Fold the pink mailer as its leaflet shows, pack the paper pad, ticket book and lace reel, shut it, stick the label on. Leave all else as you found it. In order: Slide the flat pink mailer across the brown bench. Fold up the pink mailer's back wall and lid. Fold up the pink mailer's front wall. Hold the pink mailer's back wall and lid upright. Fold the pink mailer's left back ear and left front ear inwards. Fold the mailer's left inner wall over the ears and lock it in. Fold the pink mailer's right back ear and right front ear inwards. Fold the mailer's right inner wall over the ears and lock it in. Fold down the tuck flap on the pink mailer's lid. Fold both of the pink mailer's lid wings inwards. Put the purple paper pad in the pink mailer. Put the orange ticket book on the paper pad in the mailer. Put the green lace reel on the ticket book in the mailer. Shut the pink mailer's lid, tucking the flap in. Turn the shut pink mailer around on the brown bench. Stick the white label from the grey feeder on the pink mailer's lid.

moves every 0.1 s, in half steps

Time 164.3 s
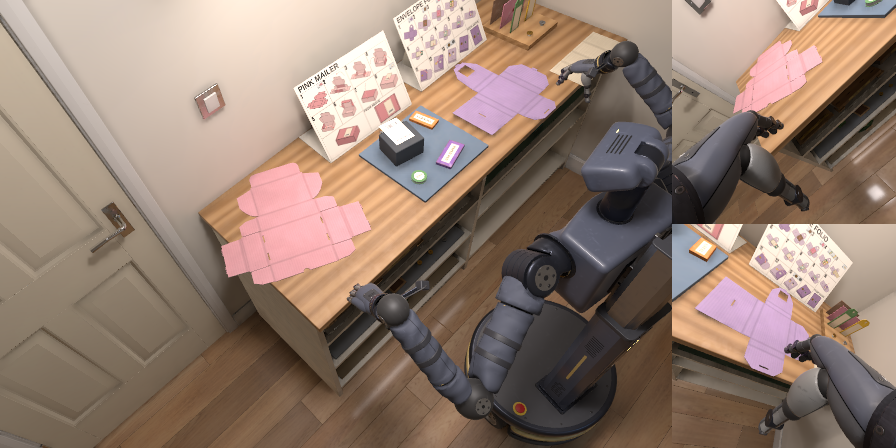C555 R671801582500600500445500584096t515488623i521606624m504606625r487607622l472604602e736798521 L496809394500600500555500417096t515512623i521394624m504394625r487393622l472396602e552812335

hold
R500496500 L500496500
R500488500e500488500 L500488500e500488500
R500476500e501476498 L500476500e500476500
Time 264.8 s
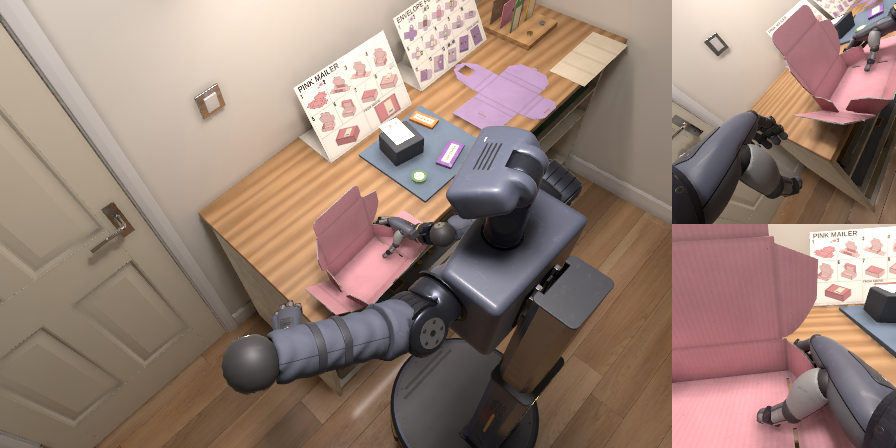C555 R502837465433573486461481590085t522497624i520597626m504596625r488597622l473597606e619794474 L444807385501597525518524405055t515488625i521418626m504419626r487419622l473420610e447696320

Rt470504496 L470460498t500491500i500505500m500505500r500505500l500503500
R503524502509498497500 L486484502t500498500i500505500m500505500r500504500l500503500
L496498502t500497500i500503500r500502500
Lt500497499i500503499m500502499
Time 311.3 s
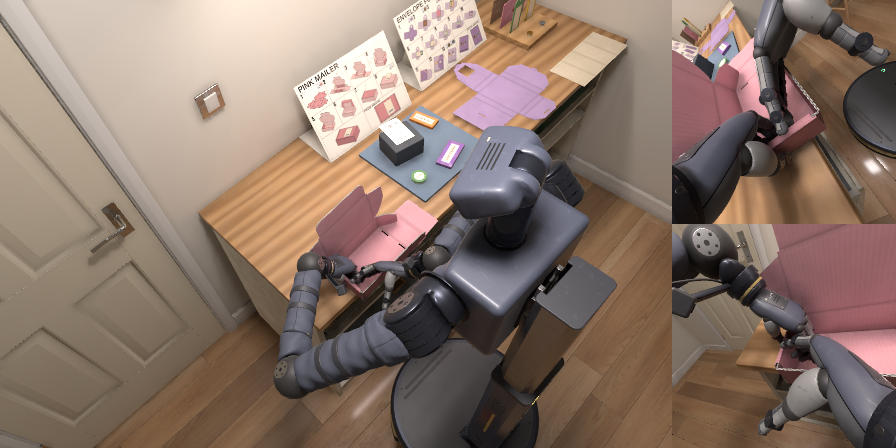C555 R493826415445566448434504575096t515487623i532608623m504607625r487607622l472604602e588791481 L473837429492599494427490432010t515452623i521427625m504426624r487427621l472420609e449777340

Ri484495501l500499501
R493540503i482492502
Ri481491502l499501500
Ri480487503l500498501 Lt507468480i499517496m500502500l500501500
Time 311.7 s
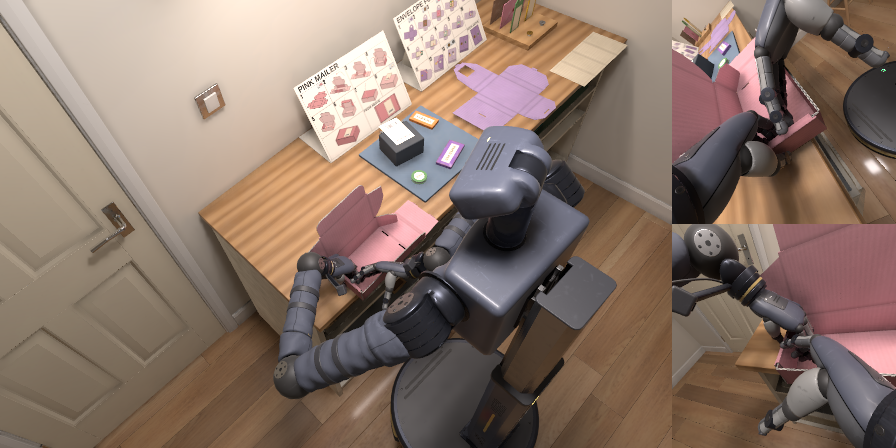C555 R493826415444566449434502575096t515488623i532608623m504607625r487607622l472605602e589791481 L473837429492600494427490432010t515452623i521427625m504426624r487427621l472420609e449777340

Ri479485504l500499501
R494538501i478483504
R494524501i477483503l500498501
R494510501i476484502l500499501 Ll500502500
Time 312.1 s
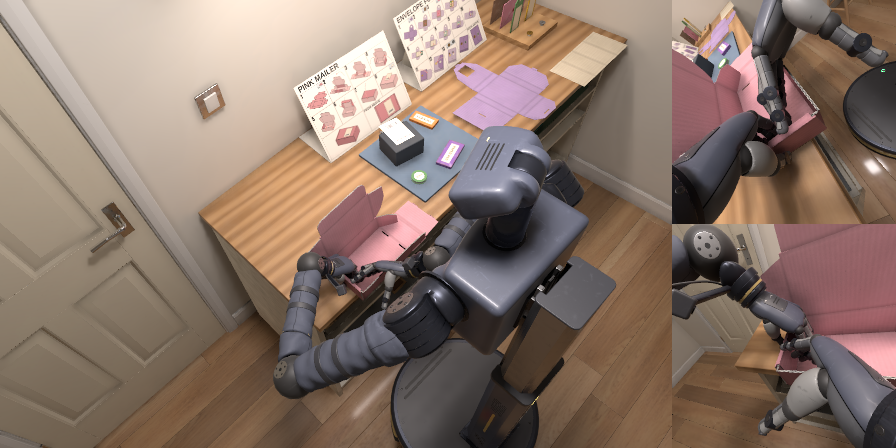C555 R493825415445566449434503575096t515487623i527605625m504607625r487607622l472603603e589791481 L473837429493600494427490432010t515451623i521427625m504426625r487427621l472421609e449777340

R496498499i477484502
R498492499l500502499
R498480499i493492501m501500500e483480517
R502466504497496493500i501505499e485476521 Lm499504499l500502500
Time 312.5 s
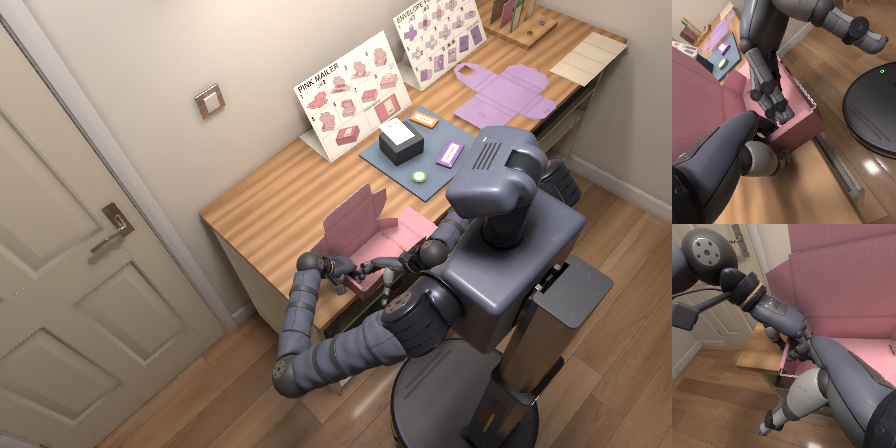C555 R493821415449568447434509575096t515487623i511594626m504607625r487607622l472605602e586789483 L473837429493600493427490433009t515450622i521426625m504425625r487427622l472423609e449777340

R512480511508496489500i502508498e485476519 L500512497
R516498519520496482500i506510498e480478515
R513512516525496478500i507509498e468482507 L500510497m500504499l501502500
R509522511523496477500e461488500 L500508497
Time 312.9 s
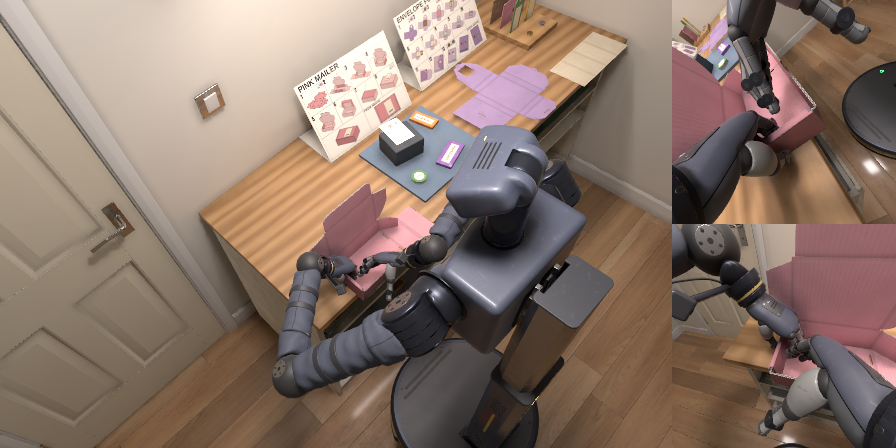C555 R497822419460581457434507574096t515487623i518605624m504607625r487607622l472605602e582785486 L473837429493599493427490433009t515450622i521426625m503425625r487426622l473425609e449777340

R504530505523498474500i504502500e456494494
R500534503523498474500e451498486
R498538499523498474500
R497542498520498478500
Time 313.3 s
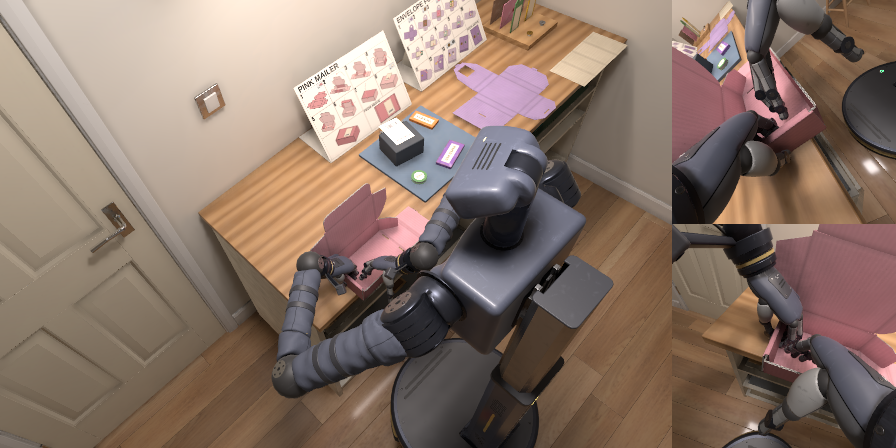C555 R498829420477593471434507575096t515487623i521606624m504607625r487607622l472605602e572784483 L473837429493599493427490433009t515450622i521426625m503425625r487426622l473426609e448777340

R495536497515498481500
R497526498511498488500 L501508498
hold
R499504502501500498500
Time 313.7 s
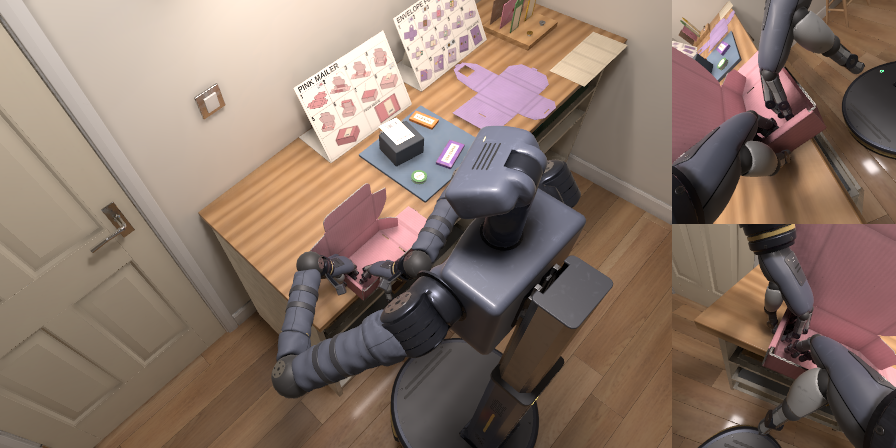C555 R497834419484596477434507574096t515487623i521606624m504607625r487607622l472605602e567785479 L473837429493599493427490433009t515450622i521426625m503425625r487426622l473426609e448777340

hold
hold
R495502497498502503500
R491502496493504507500
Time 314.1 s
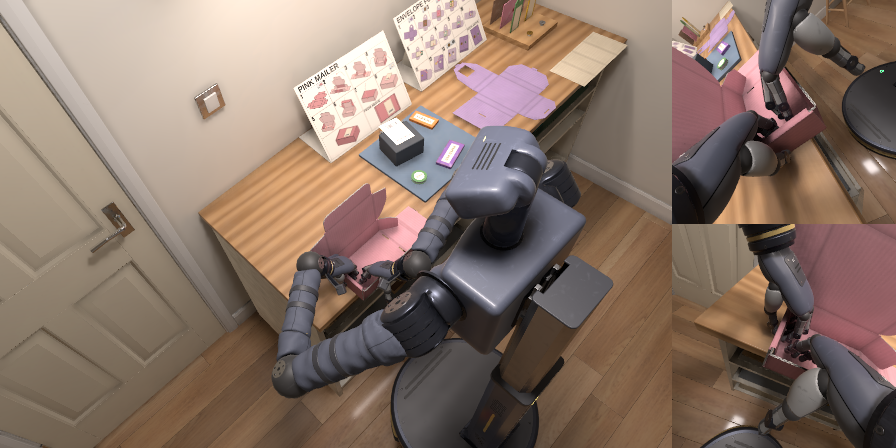C555 R497834419482595476434507575096t515487623i521606624m504607625r487607622l472605602e567786479 L473837429493599493427490433009t515450622i521426625m503425625r487426622l473426609e448777340

R489502495491506509500
R488502496493506510500e504502498
R487502494
R489500492 L502506501
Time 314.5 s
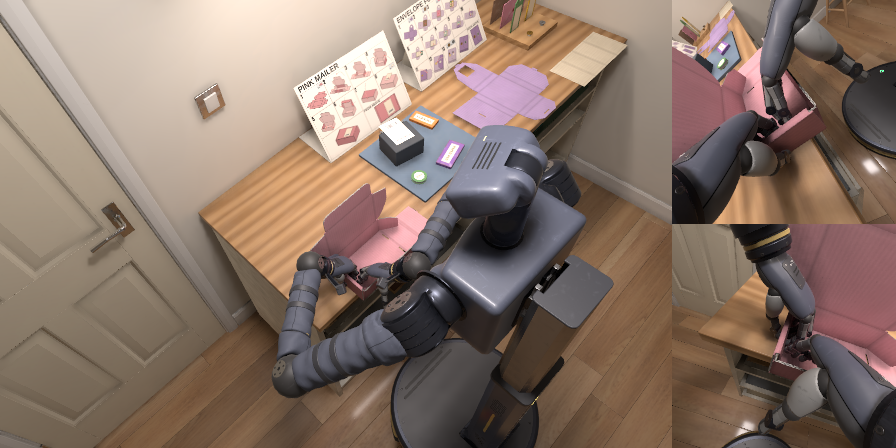C555 R494834418477593472436507577096t515487623i521606624m504607625r487607622l472605602e568786478 L473837429493599493427490433009t515450622i521426625m503425625r487426622l473426609e449777340

R491500491
R493500493
R491500491i502500500
R490498490
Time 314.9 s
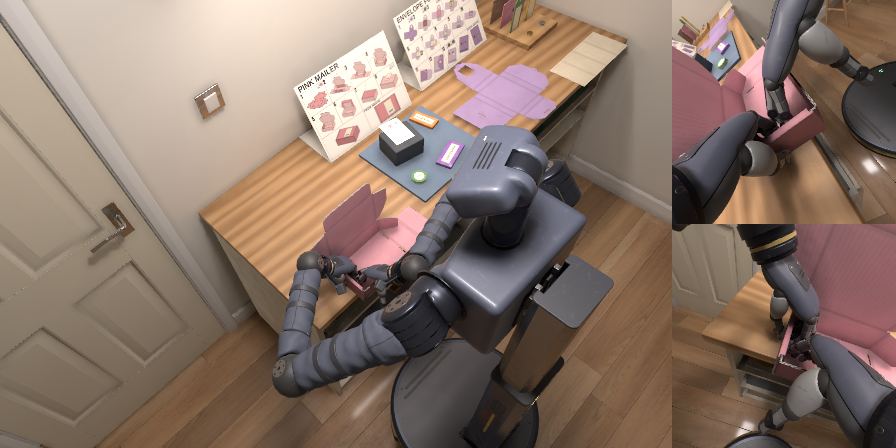C555 R493834417477593473437506577096t515487623i518606624m504607625r487607622l472605602e566787477 L473837429492599492427489433009t515450622i521426625m503425625r487426622l473426609e448777341

R490498490
R488498489 L504504501
hold
hold
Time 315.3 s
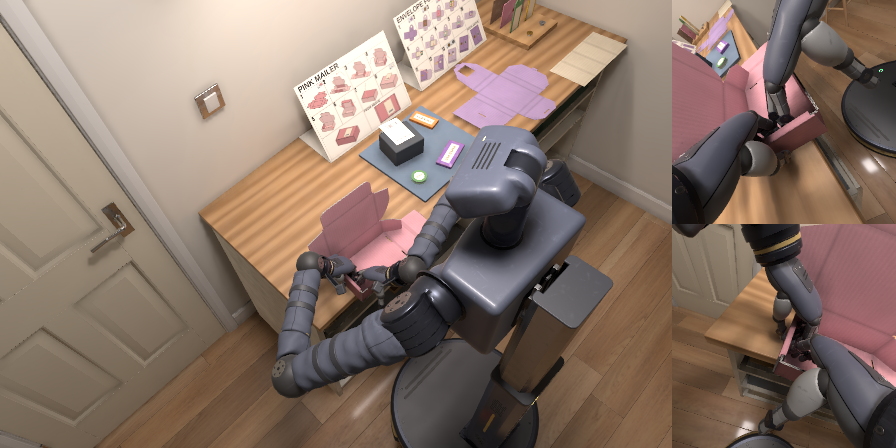C555 R491834416477593473438507578096t515487623i517607623m504607625r487607622l472605602e565787475 L473837428492599492427489433007t514449622i521429625m503426624r487427622l473426609e448777340

Ri506498501
hold
Ri507498501 L505504503
R496500495 L505508503
R496504495i507497501 L506510502
R496506495i508497501 L506512502
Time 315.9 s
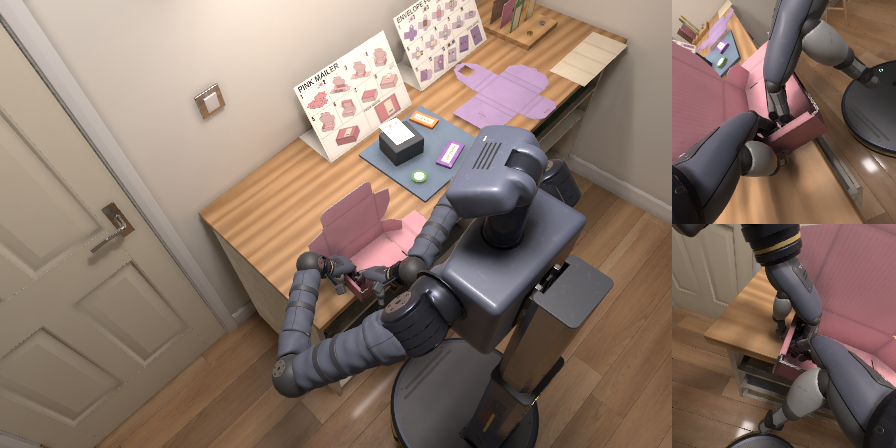C555 R492834416476593473438506578096t515488623i518607623m504607625r487607622l472605602e565788475 L473837428492599492427489433007t514449622i521429625m503426624r487427622l473426609e449777340

R497508498497496500500i508496501 L506514502
R507504505497502500500i508493503
R516496511496508502500i508492503 L504514501t509470480i499514497m500502500l500501500
R518470513490508510500i505491503e526496523 Lt505476486m501503499
